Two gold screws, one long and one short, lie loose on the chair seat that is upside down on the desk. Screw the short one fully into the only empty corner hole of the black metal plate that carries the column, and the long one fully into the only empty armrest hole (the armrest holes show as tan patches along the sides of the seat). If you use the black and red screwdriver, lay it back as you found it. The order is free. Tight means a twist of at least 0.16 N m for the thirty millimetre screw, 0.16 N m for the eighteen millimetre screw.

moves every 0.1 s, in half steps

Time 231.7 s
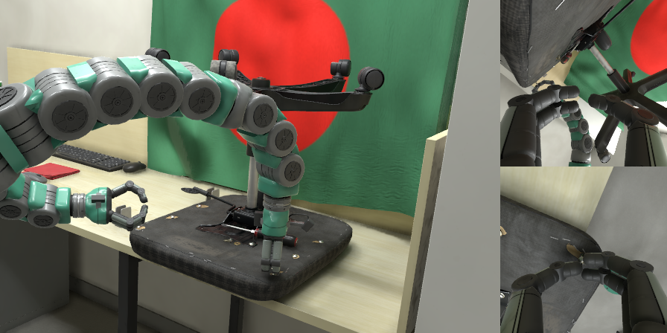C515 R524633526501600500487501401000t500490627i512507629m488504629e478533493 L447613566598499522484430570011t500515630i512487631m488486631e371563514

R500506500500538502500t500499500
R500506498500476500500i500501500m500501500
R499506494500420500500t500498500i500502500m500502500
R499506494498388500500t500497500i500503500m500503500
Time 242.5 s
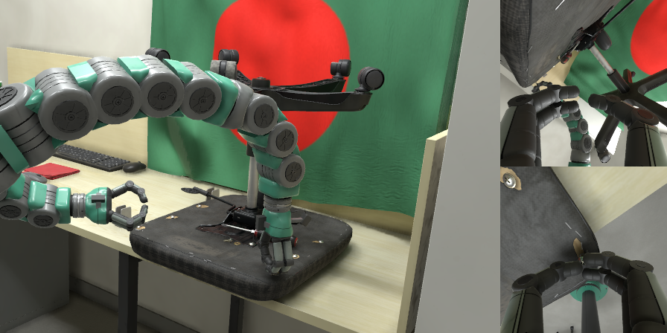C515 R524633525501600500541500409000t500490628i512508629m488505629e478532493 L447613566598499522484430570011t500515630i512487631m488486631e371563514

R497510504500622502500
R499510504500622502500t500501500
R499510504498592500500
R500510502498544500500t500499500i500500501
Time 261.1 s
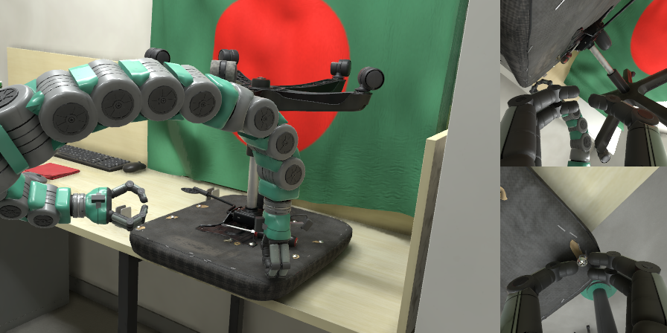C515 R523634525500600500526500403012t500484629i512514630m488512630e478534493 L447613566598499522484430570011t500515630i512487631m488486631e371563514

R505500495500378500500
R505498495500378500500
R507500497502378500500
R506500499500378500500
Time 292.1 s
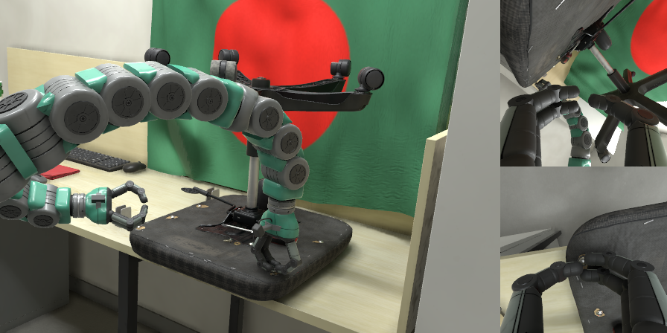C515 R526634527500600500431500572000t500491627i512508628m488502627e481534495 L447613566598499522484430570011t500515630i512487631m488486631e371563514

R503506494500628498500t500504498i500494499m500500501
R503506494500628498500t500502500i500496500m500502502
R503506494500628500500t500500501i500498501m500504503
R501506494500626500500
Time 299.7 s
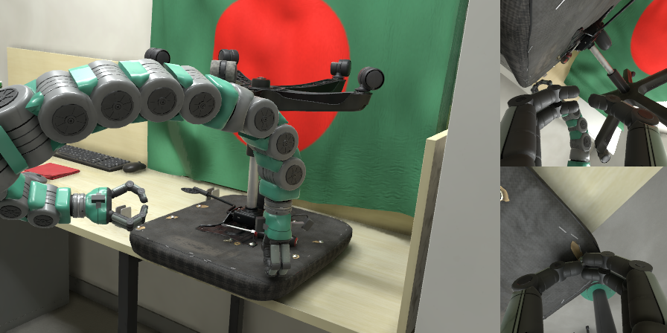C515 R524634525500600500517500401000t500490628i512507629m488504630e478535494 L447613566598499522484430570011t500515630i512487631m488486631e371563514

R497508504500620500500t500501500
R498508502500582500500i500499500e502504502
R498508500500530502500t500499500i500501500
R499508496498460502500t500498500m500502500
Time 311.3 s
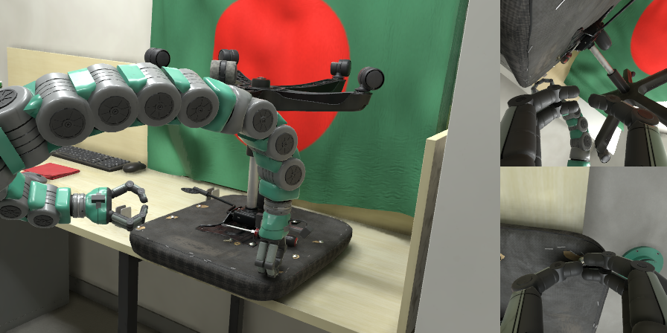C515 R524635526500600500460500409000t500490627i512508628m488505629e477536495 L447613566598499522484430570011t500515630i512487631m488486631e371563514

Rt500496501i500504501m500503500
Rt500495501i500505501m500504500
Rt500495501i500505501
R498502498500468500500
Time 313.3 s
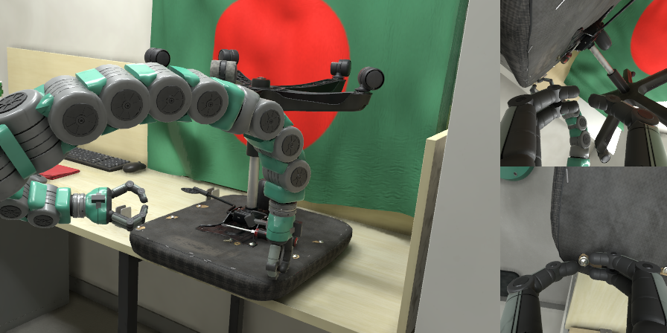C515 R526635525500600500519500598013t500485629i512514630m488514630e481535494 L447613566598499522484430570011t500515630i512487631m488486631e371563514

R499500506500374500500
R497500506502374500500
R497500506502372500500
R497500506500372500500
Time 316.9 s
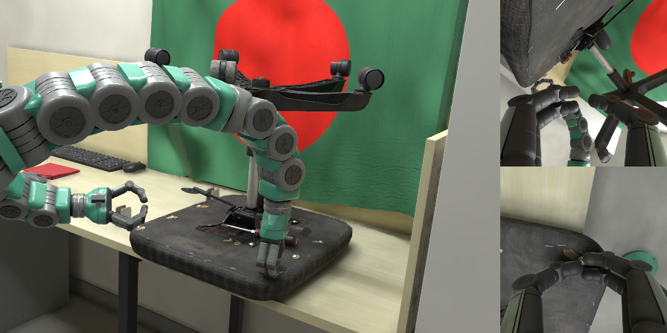C515 R524635526500600500462500407000t500489628i512507630m488504629e477536494 L447613566598499522484430570011t500515630i512487631m488486631e371563514

R498506498500494500500t500499500i500501500m500501500
R499506494500432500500t500498500i500502500m500502500
R499504494500392502500t500497500i500503500m500503500
R499504494500376502500t500497500i500503500m500504500
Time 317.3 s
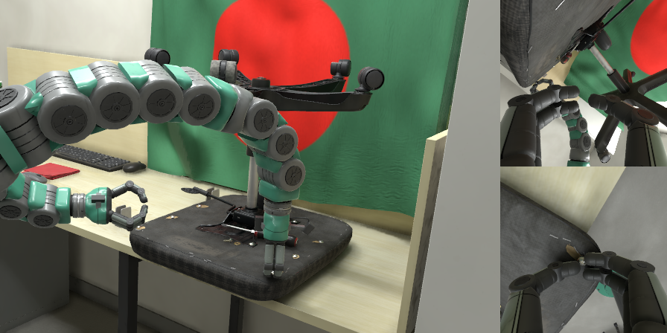C515 R524635525500600500499500400003t500487628i512509629m488506629e478535494 L447613566598499522484430570011t500515630i512487631m488486631e371563514

R501504494500376500500t500496500i500504500m500504500
R503502493500378500500i500503501
R505500497500378500500t500500501i500503501m500503501
R507500497502378500500t500501501m500504501
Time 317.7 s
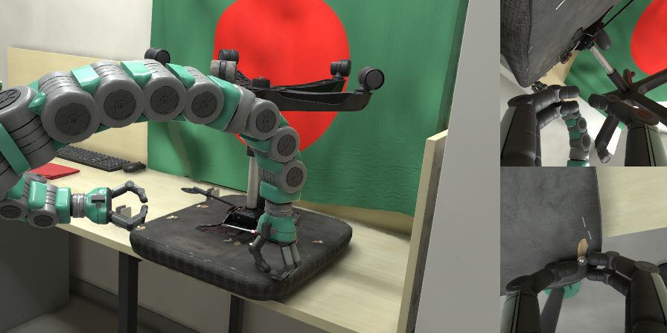C515 R524636524499600500583500444011t500484628i512513630m488510629e479534493 L447613566598499522484430570011t500515630i512487631m488486631e371563514

R506500499502378500500m500504501
R506500499500380500500t500500501m500503501
R506500501500378500500m500502501
R506500501502378500500
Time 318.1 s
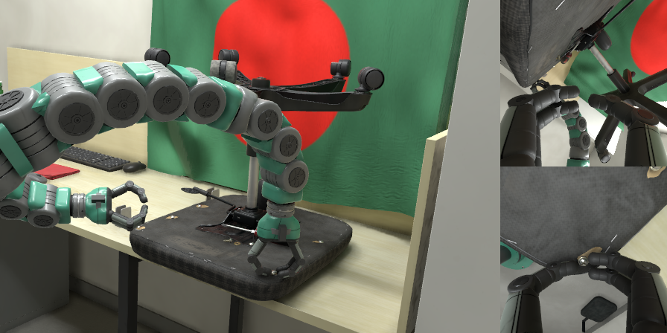C515 R525636524499600500597501526012t500485629i512514630m488514630e480535493 L447613566598499522484430570011t500515630i512487631m488486631e371563514

R506498501502378500500
R503498505500380500500
R505500505500378500500
R503500505502376500500
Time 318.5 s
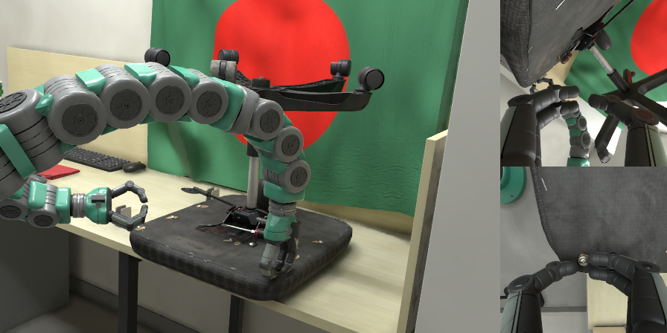C515 R526635525499600500553501585013t500484630i512514630m488514630e481535494 L447613566598499522484430570011t500515630i512487631m488486631e371563514

R501500506502374500500
R498500508500374500500
R499500506500374500500
R497500506500374500500
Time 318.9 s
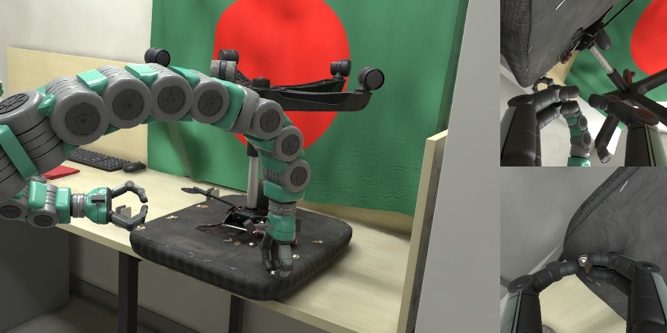C515 R526635526499600500458500591013t500484630i512514630m488514630e481535495 L447613566598499522484430570011t500515630i512487631m488486631e371563514

R495500505502372500500
R495500503502372500500
R496500501500372500500
R494500501500372500500
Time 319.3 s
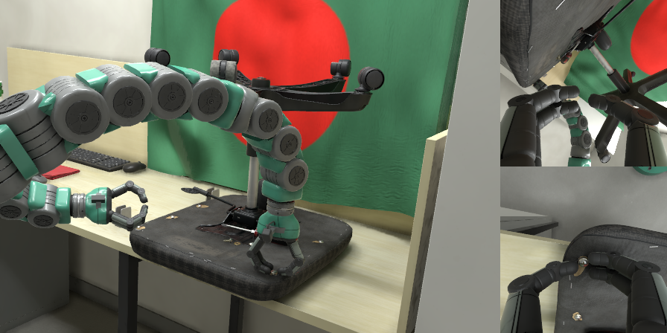C515 R525635527500600500403500523013t500484630i512514630m488514630e481534495 L447613566598499522484430570011t500515630i512487631m488486631e371563514

R494500501500376500500
R496500499502414500500
R498500500500460500500
hold
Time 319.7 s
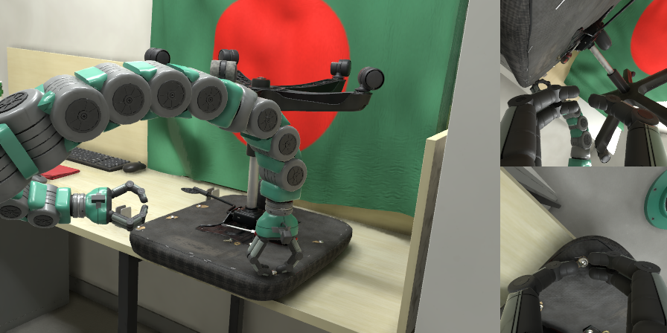C515 R524635527500600500404500473013t500484630i512514630m488514630e480534495 L447613566598499522484430570011t500515630i512487631m488486631e371563514

R498500500500500500500
R500500500
hold
Rt500505500i500496500m500496500
R500500502m500495500
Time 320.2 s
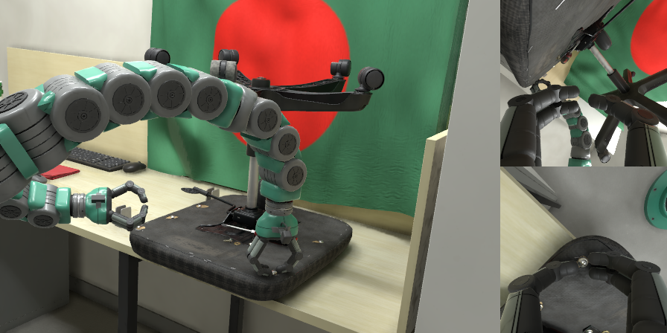C515 R524635527500600500404500473011t500485630i512513630m488513631e480534495 L447613566598499522484430570011t500515630i512487631m488486631e371563514

R500498502500520500500t500501500i500496500m500495500
R502498502500566500500t500499499m500495500
R506500501500608500500i500501500m500495500
R506500501500624500500i500500501m500498500
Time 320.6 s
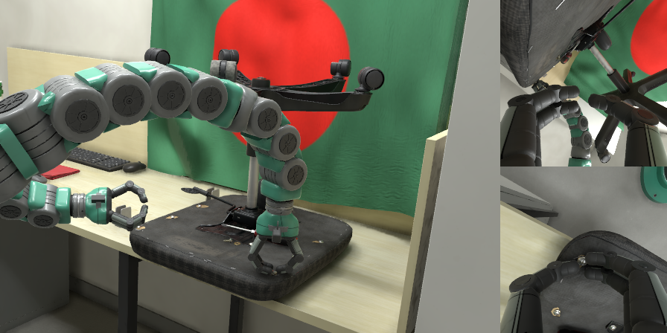C515 R525635527499600500401499513006t500486629i512510630m488507631e480534495 L447613566598499522484430570011t500515630i512487631m488486631e371563514

R506500499500628500500t500504499i500498499m500499499
R507500497500628500500i500497499
R507500495500628500500t500504499i500497499m500499499
R503502494500626500500i500497499
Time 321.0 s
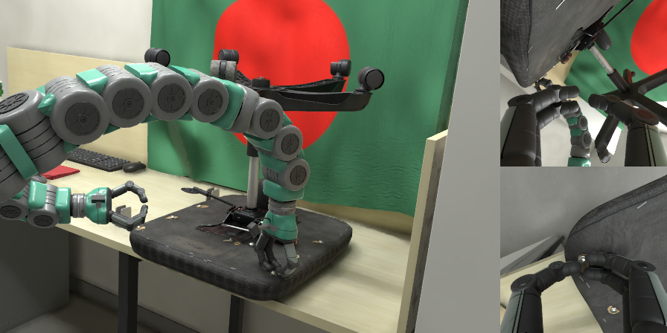C515 R526635527500600500439499580003t500488629i512510630m488506630e481535495 L447613566598499522484430570011t500515630i512487631m488486631e371563514

R501502494500628500500
R501504494500628500500
R499504494498628500500
R497504493500624500500
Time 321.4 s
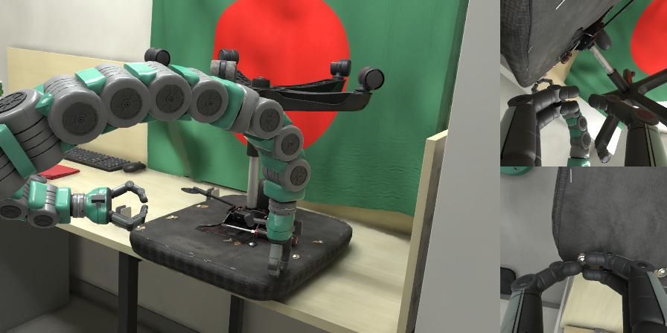C515 R526635526500600501524499597001t500489628i512509630m488506630e481534494 L447613566598499522484430570011t500515630i512487631m488486631e371563514

R497504493500622500500
R497504495500622500500
R494504497500622500500
R494504497500622500500
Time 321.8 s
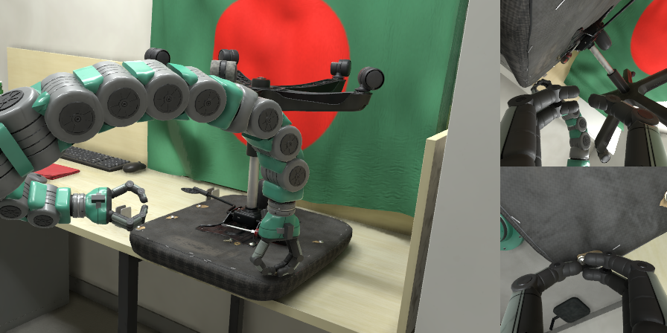C515 R526635524500600500590500544001t500489628i512509630m488506630e480534493 L447613566598499522484430570011t500515630i512487631m488486631e371563514

R494504499500622502500
R494504501500622502500
R494502501500622500500
R493502503500622500500
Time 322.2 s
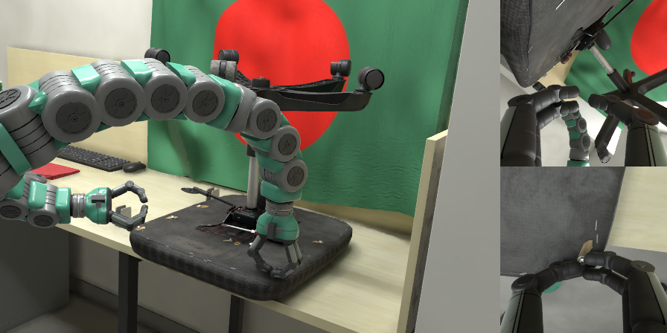C515 R524635524500600501587500451002t500489629i512509630m488506630e479534492 L447613566598499522484430570011t500515630i512487631m488486631e371563514

R495504503500620500500
R497504506500620500500
R497504506500620502500
R499502506500624502500
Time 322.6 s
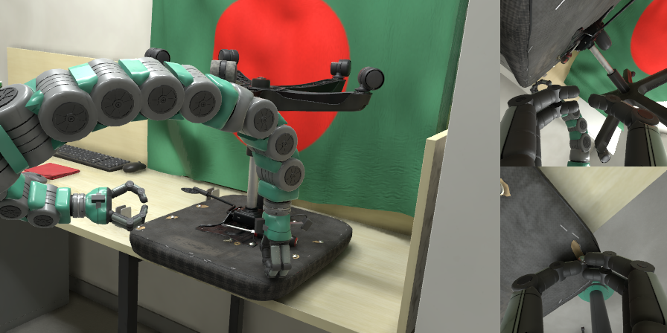C515 R524635525500600501521501402001t500489629i512509630m488506630e478534493 L447613566598499522484430570011t500515630i512487631m488486631e371563514

R499502506498624502500
R501504504498590500500t500501500i500499500
R500504502t500499500i500501500
R500502498500474500500m500501500
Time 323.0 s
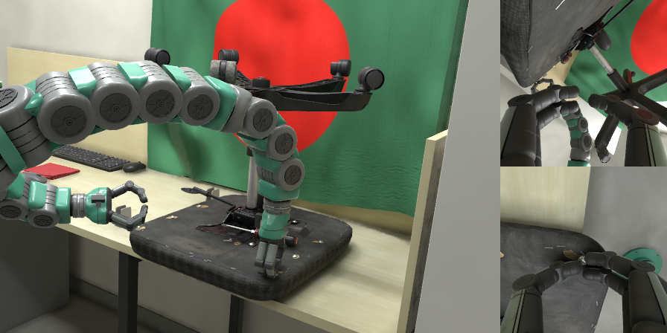C515 R524635526500600500461500408001t500489628i512509630m488506630e477535494 L447613566598499522484430570011t500515630i512487631m488486631e371563514

R499502496500416500500t500497500i500502500m500502500
R499502494500384500500t500497500i500503500m500503500
R501502494500378500500t500495500i500505500m500505500
R505500495500380500500t500497500
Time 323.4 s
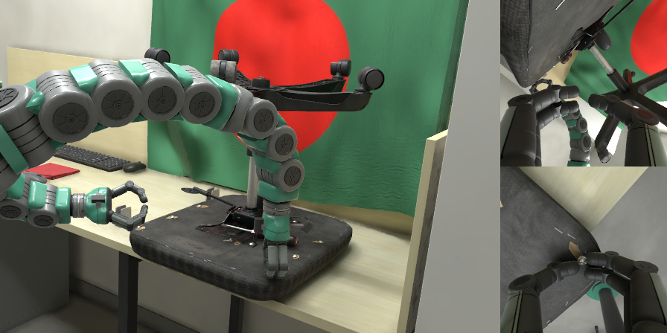C515 R523635525500600500529500404008t500486628i512513630m488508629e478534493 L447613566598499522484430570011t500515630i512487631m488486631e371563514

R505500495500380500500m500506501
R505500495500380500500t500500501i500501501m500505501
R505500497500378500500t500500501
R504500499500378500500
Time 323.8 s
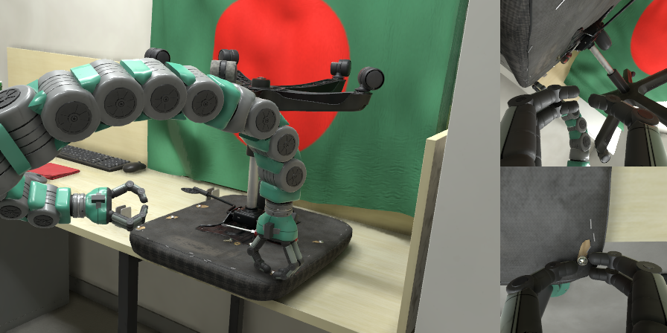C515 R525635524500600500591500458014t500484629i512515630m488514630e479534493 L447613566598499522484430570011t500515630i512487631m488486631e371563514

R506500501500378500500
R506500501500380500500
R506500501500378500500
R506498503500378500500
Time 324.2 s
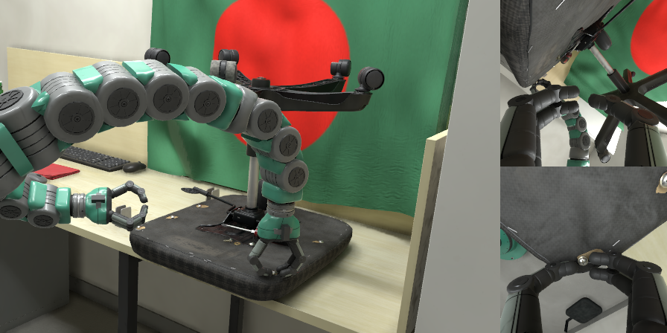C515 R526635524500600500591500541014t500484629i512515631m488515630e480534493 L447613566598499522484430570011t500515630i512487631m488486631e371563514

R505498505500378500500
R503500505500380500500
R503500505500380500500
R501500506500378500500
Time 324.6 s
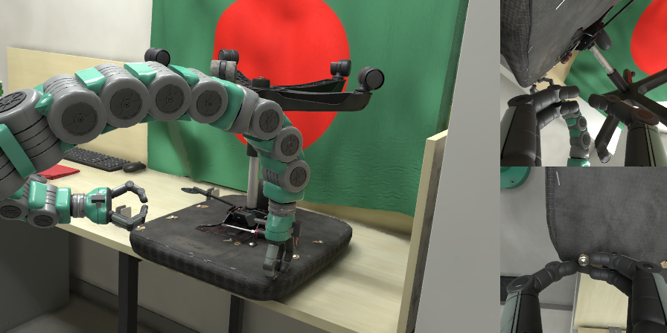C515 R526635525500600500539500592014t500484629i512515631m488515630e481535494 L447613566598499522484430570011t500515630i512487631m488486631e371563514

R500500508500376500500
R499500506500374500500
R497500506500374500500
R495500505500372500500
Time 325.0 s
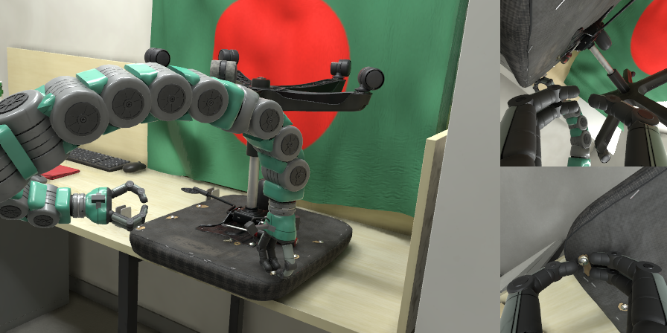C515 R526635526500600500454500589014t500484629i512515631m488515630e481535495 L447613566598499522484430570011t500515630i512487631m488486631e371563514

R495500503500372500500
R494500501500372500500t500503500i500497500m500497500
R494500501500374500500t500506500i500495500m500495500
R494498501500382500500i500495500m500495500
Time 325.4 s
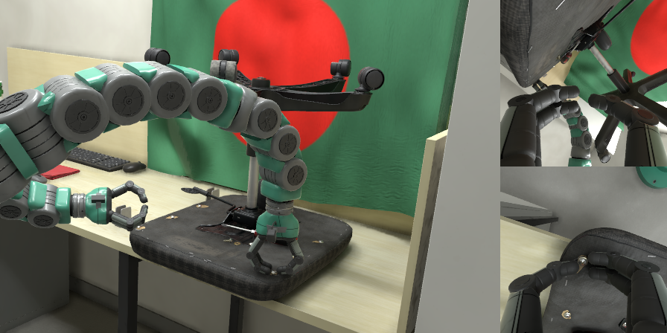C515 R525635527500600500400500508009t500486629i512513631m488513631e480534495 L447613566598499522484430570011t500515630i512487631m488486631e371563514

R496500499500424500500t500499500i500495500m500495500
R498500500500478500500i500500499m500495500
R502502500500546500500m500495500
R504500501500596500500t500501499i500498499m500499499
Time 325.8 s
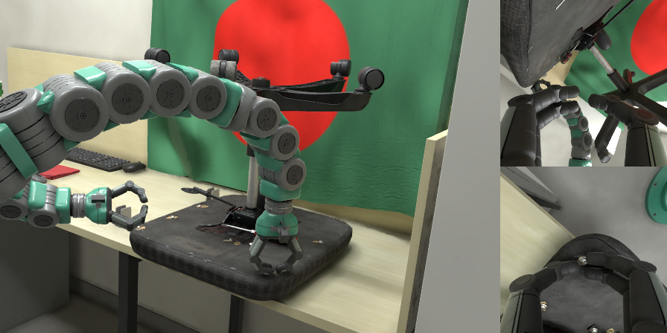C515 R525635527500600500401500487006t500486629i512511630m488507631e480534495 L447613566598499522484430570011t500515630i512487631m488486631e371563514

R506500499500622500500t500504498i500496499m500500499
R506498499500628500500m500500499
R507500497500626500500
R507502497500628500500i500497500
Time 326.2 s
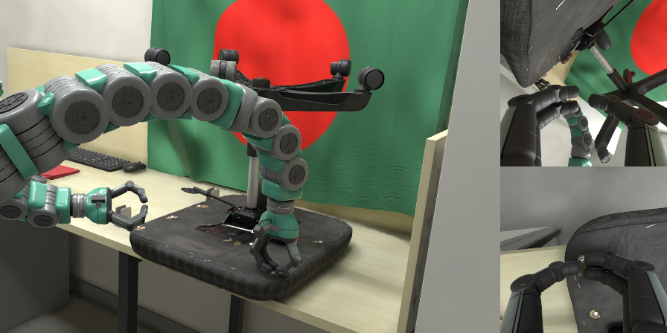C515 R525635527500600500419500559003t500488628i512509630m488506630e480534495 L447613566598499522484430570011t500515630i512487631m488486631e371563514

R505502495500628500500
R505500495500628500500
R503502494500626500500
R502502492500626500500
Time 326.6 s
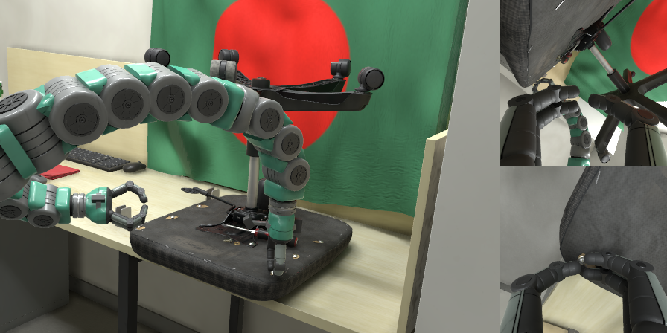C515 R526635526500600500506500600002t500488629i512508630m488506630e481535494 L447613566598499522484430570011t500515630i512487631m488486631e371563514

R500502492500626500500
R499502494500624500500
R497502493500622500500
R495502493500622500500
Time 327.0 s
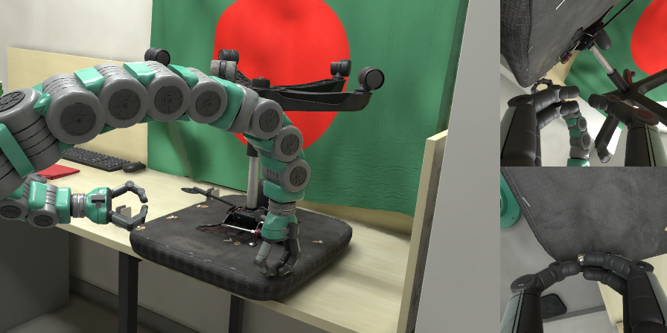C515 R526635525500600500574500567002t500488629i512508630m488506630e480534493 L447613566598499522484430570011t500515630i512487631m488486631e371563514

R495502495500622500500
R494502497498622500500
R494502499500620500500
R494502499500622500500
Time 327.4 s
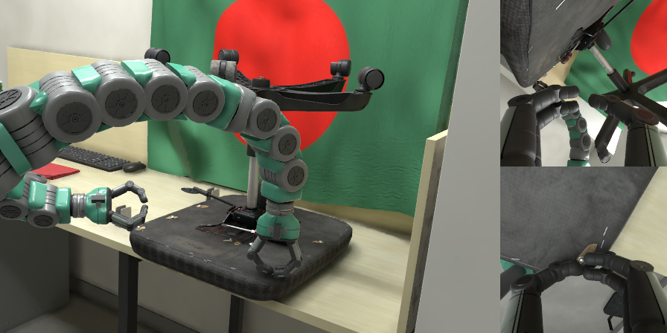C515 R525635524500600500599500488002t500488629i512508630m488506630e479534493 L447613566598499522484430570011t500515630i512487631m488486631e371563514

R494502501500622502500
R493502503500620502500
R495502503500620500500
R495502505500622500500
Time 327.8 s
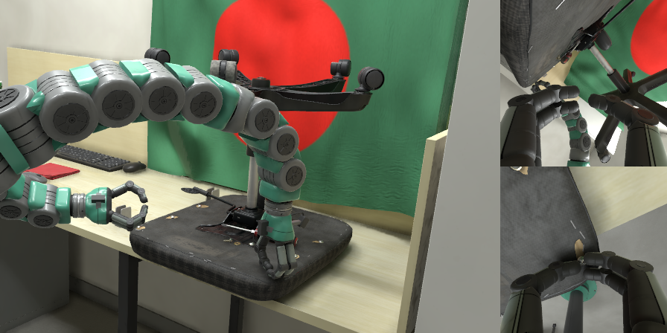C515 R524635525500600500547500412002t500488629i512508630m488506630e478534493 L447613566598499522484430570011t500515630i512487631m488486631e371563514

R497502506500622500500
R499502506500624500500
R499502506500604500500t500502499i500499499e499502504
R499502504500558500500t500499500i500502500m500503500
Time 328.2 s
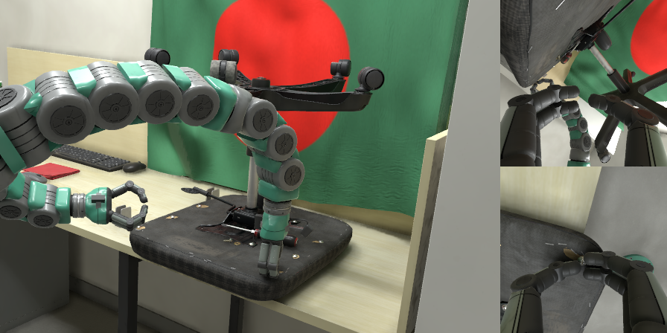C515 R524635526500600500467500406002t500488629i512508630m488506630e478535494 L447613566598499522484430570011t500515630i512487631m488486631e371563514

Rt500497501i500505501m500507501
R500500500t500496501i500507501m500509501
R500500500t500496501i500507501
Ri500503500
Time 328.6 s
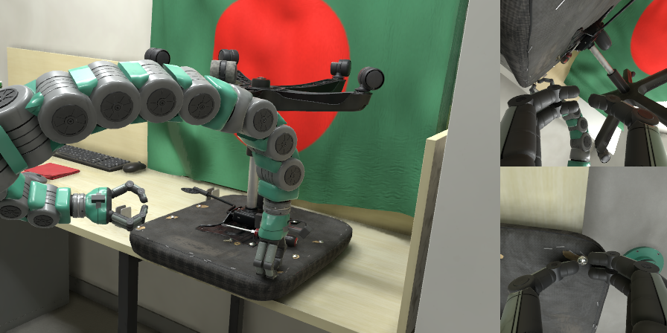C515 R524635526500600500460500408013t500485629i512514631m488514630e478535494 L447613566598499522484430570011t500515630i512487631m488486631e371563514

Rm500501500
R500500498500476500500
R501500496500430500500
R501498494500392500500
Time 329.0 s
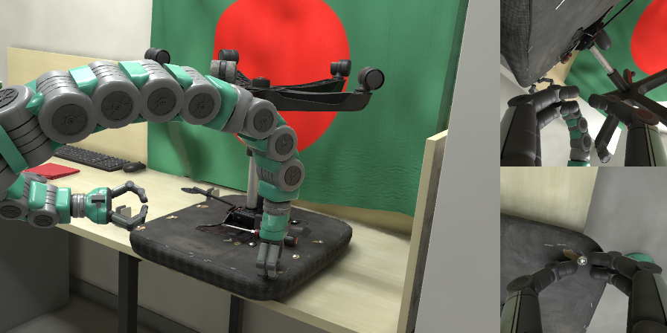C515 R523635526500600500479500402015t500483630i512515631m488515631e478535494 L447613566598499522484430570011t500515630i512487631m488486631e371563514

R501498494500378500500
R501500496500378500500
R503500494500380500500
R505500497500378500500
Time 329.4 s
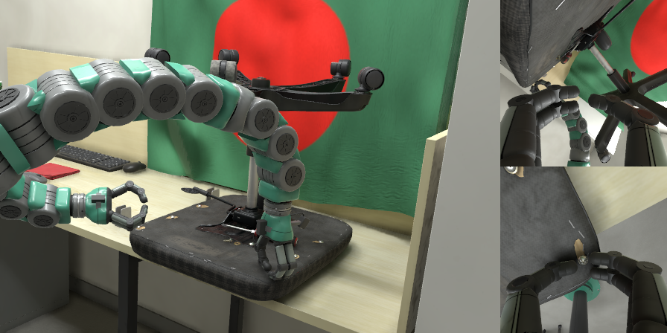C515 R524635525500600500560500420015t500483630i512515631m488515631e479534493 L447613566598499522484430570011t500515630i512487631m488486631e371563514

R505500497500378500500
R504502499500378500500
R506500499500380500500
R506500499500380500500
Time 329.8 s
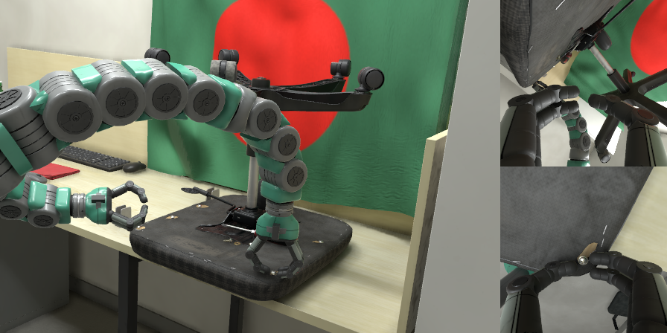C515 R525635524500600500600500494015t500483630i512515631m488515631e480534493 L447613566598499522484430570011t500515630i512487631m488486631e371563514

R506500501500378500500
R506500503500378500500
R505498505500380500500
R505498505500380500500
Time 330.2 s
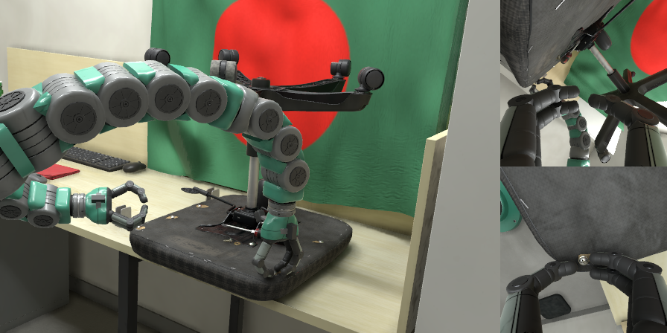C515 R526635525500600500570500571015t500483630i512515631m488515631e481534493 L447613566598499522484430570011t500515630i512487631m488486631e371563514

R503500507500378500500
R501500506500378500500
R499500506502378500500
R499500506500376500500
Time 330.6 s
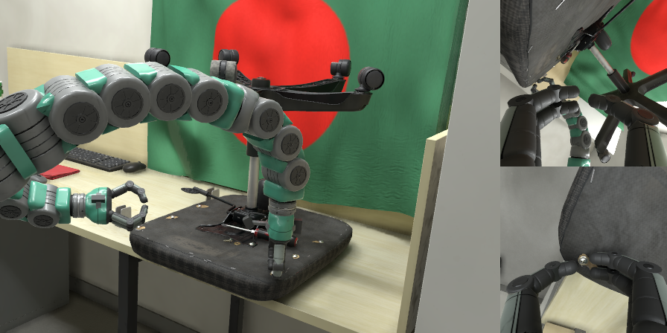C515 R526635526500600500492500600015t500483630i512515631m488515631e481534494 L447613566598499522484430570011t500515630i512487631m488486631e371563514

R499500506500374500500
R497498506500372500500
R495500503500374500500
R493500503500372500500t500502500i500499500m500499500
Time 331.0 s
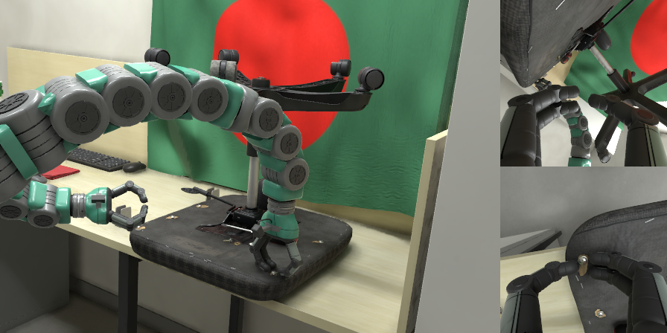C515 R526635527500600500417500556015t500483630i512515631m488515631e481534495 L447613566598499522484430570011t500515630i512487631m488486631e371563514

R494500501500372500500t500506500i500495500m500495500
R494500499500374500500
R496500499500410500500t500504500i500495500m500495500
Rt500499500i500495500m500495500
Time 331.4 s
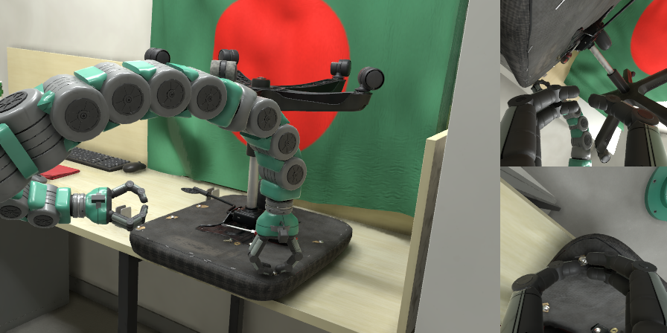C515 R525635527500600500401500483006t500488630i512511631m488511631e480533495 L447613566598499522484430570011t500515630i512487631m488486631e371563514

R500500500500526500500t500498500i500495500m500495500
R504500501500584500500i500500499m500495500
R506500501500618500500t500503498i500498498m500499498
R506500501500628500500t500505498i500497498m500499498
